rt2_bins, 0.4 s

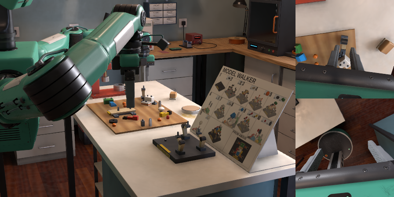R 398 -297 1111, 0 0 -100, -14 -99 0, 110. L 638 690 911, 0 -1 -100, 99 -12 0, 26. Base. Camera 215 -1369 1425, 20 94 -28, 98 -21 -1

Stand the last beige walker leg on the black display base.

0 128 128 128 128 128 128 0 128 127 122 128 128 128 186 128 128 128
